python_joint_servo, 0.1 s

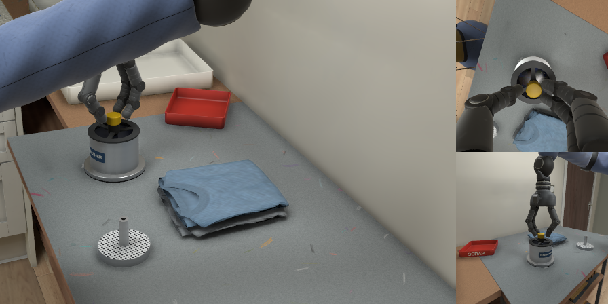R joints 117 36 -102 118 -83 21 173, 651 -130 137, 0 0 -100, 100 -2 0, 33, tips 0 -28 176, 15 27 178, -15 27 178. Torso joints 514. Camera -199 -1181 776, 67 57 -48, 67 -74 5
arm.servo_j([2.034, 0.620, -1.776, 2.068, -1.457, 0.358, 3.017])
arm.gripper.move(0.033)
arm.move_thumb(0.000, -0.028, 0.176)
arm.move_index(0.015, 0.027, 0.178)
arm.move_middle(-0.015, 0.027, 0.178)
torso.move(0.514)

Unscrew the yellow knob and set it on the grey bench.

arm.servo_j([2.027, 0.620, -1.772, 2.068, -1.460, 0.353, 3.017])
arm.gripper.move(0.026)
arm.move_thumb(0.000, -0.024, 0.176)
arm.move_index(0.015, 0.023, 0.178)
arm.move_middle(-0.015, 0.023, 0.178)
